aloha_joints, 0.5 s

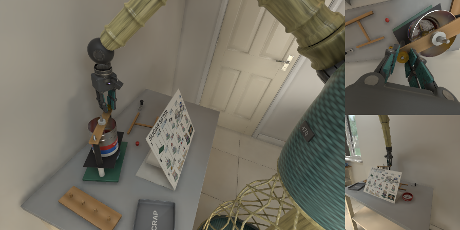R joints 122 4 16 83 -24 -43 53, 858 -116 266, 0 0 -100, 48 88 0, 25. Torso joints 795. Base. Camera 488 408 720, 12 -78 -61, -96 -26 14
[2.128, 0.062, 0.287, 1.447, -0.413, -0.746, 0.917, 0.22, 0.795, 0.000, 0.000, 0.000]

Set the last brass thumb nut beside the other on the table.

[2.058, 0.228, 0.514, 1.447, -0.763, -0.845, -0.070, 0.18, 0.796, 0.000, 0.000, 0.000]
